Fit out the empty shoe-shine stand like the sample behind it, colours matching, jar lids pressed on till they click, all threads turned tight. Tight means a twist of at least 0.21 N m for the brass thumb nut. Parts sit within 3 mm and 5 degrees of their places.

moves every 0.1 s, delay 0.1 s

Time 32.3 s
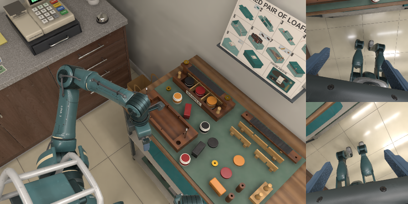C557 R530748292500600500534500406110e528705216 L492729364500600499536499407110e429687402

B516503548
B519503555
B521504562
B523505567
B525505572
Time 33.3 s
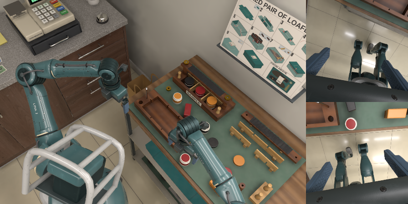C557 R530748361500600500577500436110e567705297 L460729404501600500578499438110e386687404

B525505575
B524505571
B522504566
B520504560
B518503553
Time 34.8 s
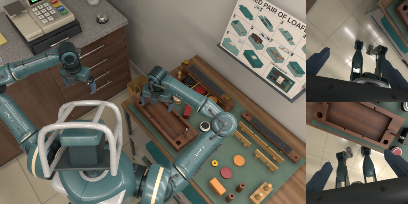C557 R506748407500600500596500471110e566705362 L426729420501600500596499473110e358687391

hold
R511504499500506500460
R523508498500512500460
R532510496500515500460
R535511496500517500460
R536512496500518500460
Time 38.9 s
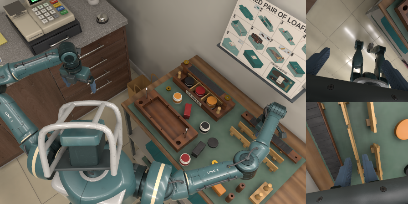C557 R632790393500600500422500438023e587730334 L426729420501600500596499473110e358687391

R509523493500500499500
R503523497
R501520499
R500511500
R500503500
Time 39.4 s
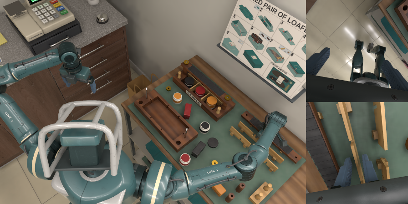C557 R636801390500600500422500438023e586734334 L426729420501600500596499473110e358687391

R500500500
R500500500500500500477
hold
hold
R500500500
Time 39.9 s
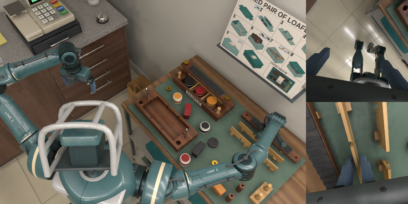C557 R635802390500600500422500438007e586734334 L426729420501600500596499473110e358687391

hold
hold
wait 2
R499485500
R496469501
R486461504499500501500
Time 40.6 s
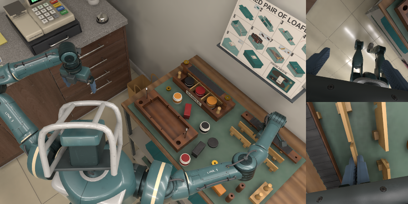C557 R635800391500600500422500438004e587733334 L426729420501600500596499473110e358687391

R475462508
R464470511499500501500
R456480513499500502500
R452485514e501492495
R451487516499500502500e499492498
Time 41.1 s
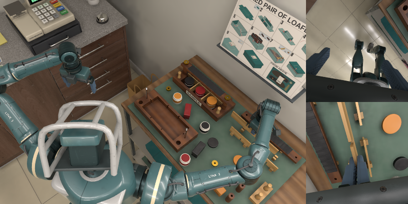C557 R620782395499600499422499438004e588727328 L426729420501600500596499473110e358687391

R451488515499500502500e499494503
R451489515499500502500e498494506
R451488516499500502500
R451488515499500502500
R451489515499499502500
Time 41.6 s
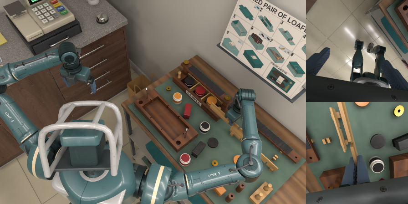C557 R593775403497600497422495438004e587723330 L426729420501600500596499473110e358688391

R452489515499499502500
R451489515499500502500
R451488515499500502500
R451488515499500502500
R451489516500500502500e488488525
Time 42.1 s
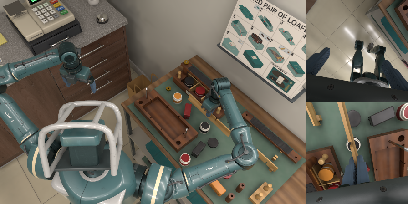C557 R563768412493600494423491437004e582719343 L426729420501600500596499473110e358687391

R452489515500500502500
R452488515499500502500
R451489515499500502500
R451490515499500502500
R451490515
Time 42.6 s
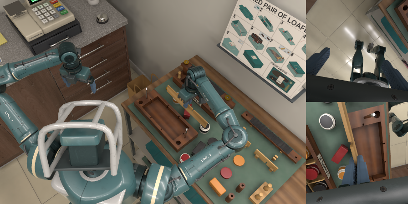C557 R536762420490599493423488438004e573714358 L426729420501600500596499473110e358687391

R454495514499500502500
R468515510e485501518
R484537505
R495548502
R499550501
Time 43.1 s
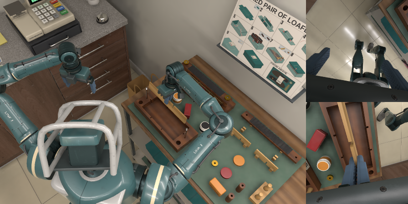C557 R519768425488599491423485438004e566715366 L426729420501600500596499473110e358687391

R501544500
R501534500
R500518500
hold
R500500499
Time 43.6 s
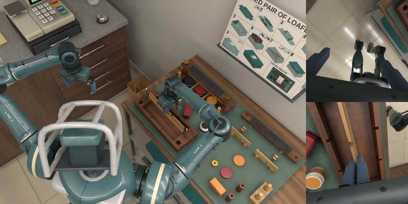C557 R518788425488599492423485438004e567724368 L426729420501600500596499473110e358687391

hold
R501501500
R502506499501500500500
R502512497
R501511498501500500500
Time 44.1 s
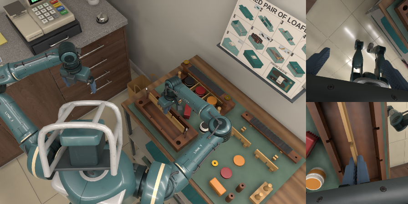C557 R519789425488599492423486438004e568724367 L426729420501600500596499473110e358687391

R501507499501500501500
R501503500501499501500
R501503501501498501500
R501502502
R501502502501498500500
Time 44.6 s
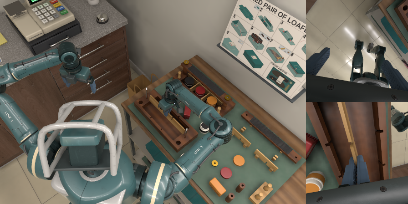C557 R519793424488599493424486437004e568726367 L426729420501600500596499473110e358687391

R502502502501497500500
R503502501501498499500
R503503500501499497500
R503503499501500496500
R504503499500501497500
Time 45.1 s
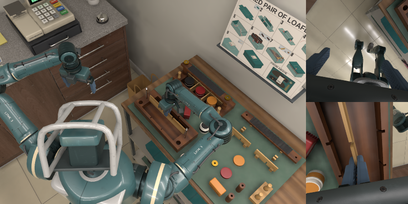C557 R519793424488599494425487435004e568726367 L426729420501600500596499473110e358687391

R505503499499501497500
R505503500499502497500
R504503500500502497500
R504504500500502496500
R504503500501502496500
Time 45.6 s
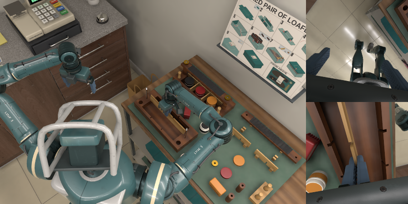C557 R520794424492600495422491438004e568726367 L426729420501600500596499473110e358687391

R503503500502501495500
R501504500503500494500
R501504499503499495500
R500503499502499497500
R501502500
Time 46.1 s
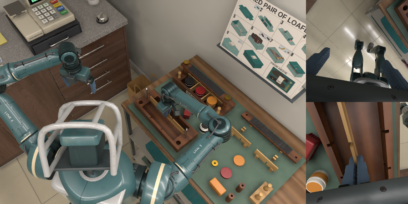C557 R520795424499600500422499438004e567725368 L426729420501600500596499473110e358687391

R501502500
hold
hold
R501508500e499499501
R500515500
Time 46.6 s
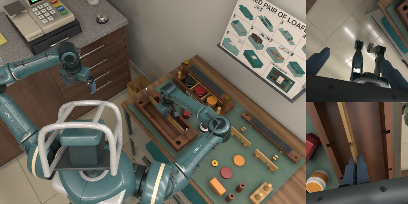C557 R520796424499600500422500437004e567725368 L426729420501600500596499473110e358687391

R500513500
R500508500
R501504499
hold
hold
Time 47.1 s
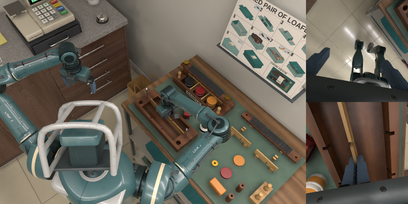C557 R520800424499600501422500437004e567726368 L426729420501600500596499473110e358687391

hold
R500500500500500500500
hold
hold
hold
R500500500500500500514
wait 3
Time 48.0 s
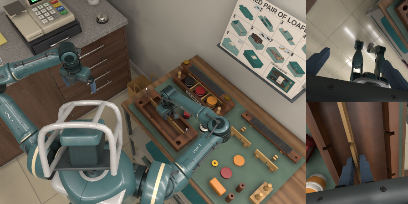C557 R520800424499600501422500438017e567726368 L426729420501600500596499473110e358687391

R500495500
R501481500499500499500
R508471497499500499505
R525473493
R541481490
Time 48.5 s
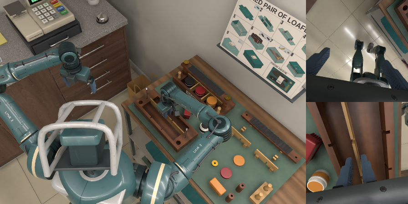C557 R521793424500600500422500438021e568723367 L426729420501600500596499473110e358687391

R549491488
R552498487
R553500486e519502468
R553499486e516501469
R553499487e513502472
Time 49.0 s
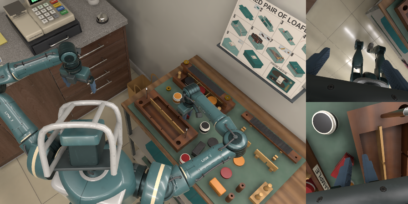C557 R547788418500600500422500437023e580722350 L426729420501600500596499473110e358687391

R553500487
R553500487
R553499487
R552499487
R552499487
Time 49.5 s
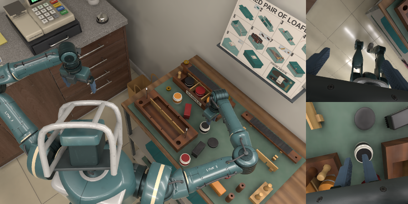C557 R577788411500600500422500437023e585725336 L426729420501600500596499473110e358687391

R553500486
R550500487
R542499489e501499498
R530499493
R515499497
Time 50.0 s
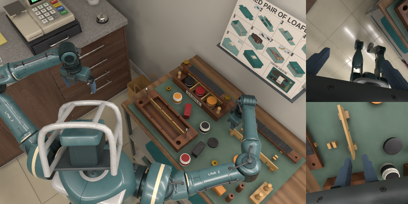C557 R604787404500600500422500438023e587726331 L426729420501600500596499473110e358687391

hold
hold
hold
hold
R504509494
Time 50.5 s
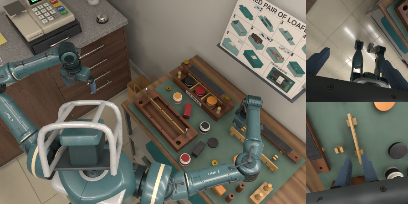C557 R608787403500600500422500437023e587726331 L426729420501600500596499473110e358687391

R507518488
R506523489
R504523494
R501522498
R500519499
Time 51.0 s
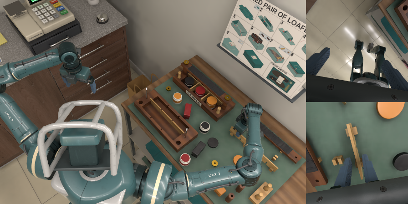C557 R610799399500600500422500437023e588730328 L426729420501600500596499473110e358687391

R500511500
hold
hold
R500499500500501500477
R500500500
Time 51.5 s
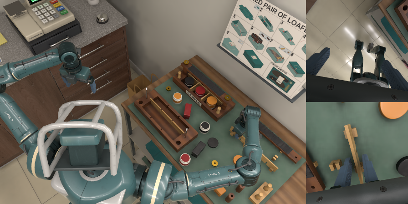C557 R610801399500600500422500438023e588731329 L426729420501600500596499473110e358687391

hold
hold
hold
hold
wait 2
R499484500500499500500
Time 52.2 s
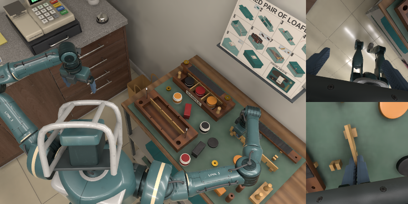C557 R610801399500600500421500438004e588731329 L426729420501600500596499473110e358687391

R496469501500498500500
R483468505499493500500
R470475510499487500500
R463483513499483501500e498491505
R460489513500482501500e498492508
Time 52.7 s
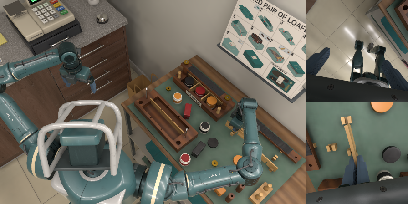C557 R599787403500600499434500425004e587726329 L426729420501600500596499473110e358687391

R460492513500482501500e497493510
R460494513499482501500e497496511
R460495514499482501500e496496515
R460496513500482501500
R460496513500482500500
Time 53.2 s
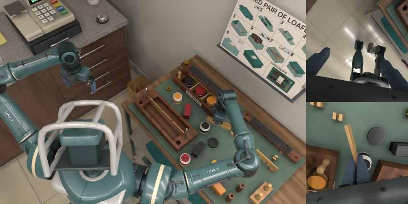C557 R579784409499600499460498408004e586724334 L426729420501600500596499473110e358687391

R459496514500482500500
R460498513500482501500
R460498513500482501500
R460497513500482501500
R459498513500482501500
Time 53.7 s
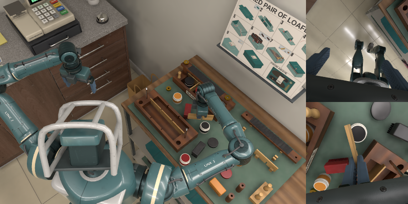C557 R554782417499600498498498400004e581722347 L426729420501600500596499473110e358687391

R459498513500482501500e486494525
R460498513500482501500
R460498514500482501500
R460499513500483501500
R460499513500483501500
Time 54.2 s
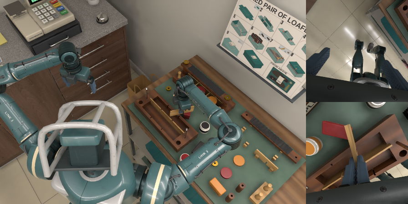C557 R534782423499600498528498404004e574720358 L426729420501600500596499473110e358687391

R460499513500482501500
R459500513500482501500
R461502513500483501500
R471511510501487500500e481503518
R482519506501492500500e488504511
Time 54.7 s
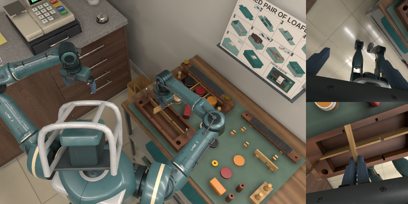C557 R511783430498600497559498419004e560721374 L426729420501600500596499473110e358687391

R492514502500496501500e495505505
hold
R500500500500500500500
hold
R500501500
R501506500
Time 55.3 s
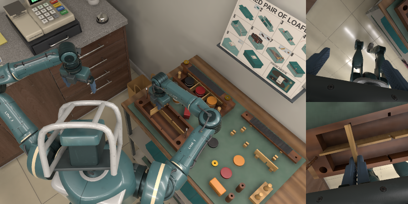C557 R509787431498600497562499422004e559722375 L426729420501600500596499473110e358687391

R501511500501500501500
R500510500500501501500
R499507499500503501500
R499505499
R500505500499501501500
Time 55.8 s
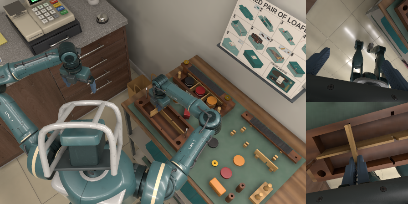C557 R509791430497600497560500420004e559725375 L426729420501600500596499473110e358687391

R500503500499498501500
R500503500499495500500
R500503501499493500500
R500504501500493501500
R500503501501497500500
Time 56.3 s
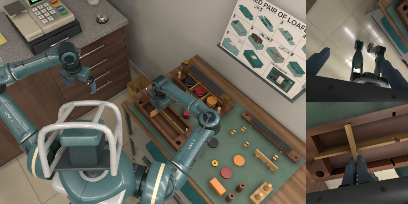C557 R509792430497600496564499423004e559725376 L426729420501600500596499473110e358687391

R501503501502500499500
R500502502502502499500
R500502503502504499500
R500503503502504499500
R499503503501504499500
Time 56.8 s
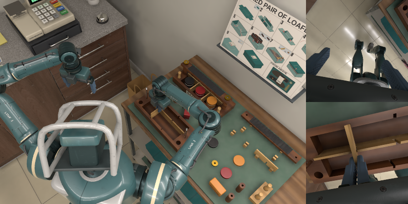C557 R509793431498600497563499422004e559726376 L426729420501600500596499473110e358687391

R499503503501504499500
R498501503502504499500
R498502502502501499500
R499503500503499499500
R499502500502499499500
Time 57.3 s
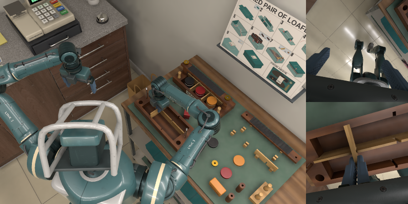C557 R509794431500600498561499421004e558726376 L426729420501600500596499473110e358687391

hold
hold
hold
R499505501501500501500
R500510500
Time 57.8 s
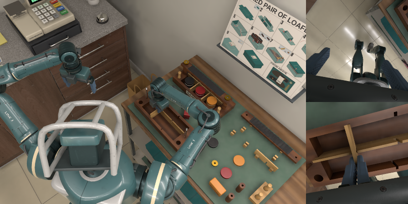C557 R509795431501600500562499422004e558726376 L426729420501600500596499473110e358687391

R500513500
R500512500
R500509500
R500506501
R500504501
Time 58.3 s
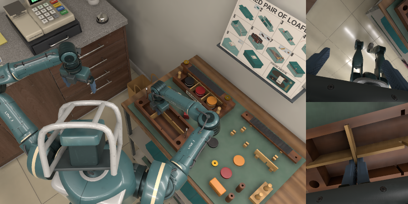C557 R509800430500600500562500422004e559728376 L426729420501600500596499473110e358687391

hold
hold
R500501501
hold
hold
hold
R500500500500500500500
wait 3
R500500500500500500514
hold
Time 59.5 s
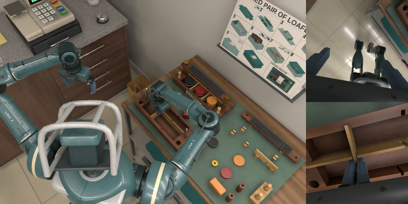C557 R509800430500600500562500422004e559729376 L426729420501600500596499473110e358687391

hold
hold
R500497500
R500484500
R505472498500502500505
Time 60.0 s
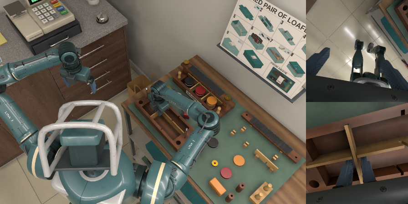C557 R509799430500600500562500422018e559727376 L426729420501600500596499473110e358687391

R520473490500507501500
R535481483500513501500
R544491478500516500500
R547498476500517500500
R548500476500518500500
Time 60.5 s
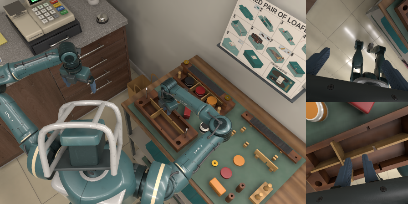C557 R522788424499600501548501412023e569723365 L426729420501600500596499473110e358687391

R549500476499518500500e525499461
R549500476499518500500e521499462
R548501476500518500500
R548500477500517500500
R548500476499517500500
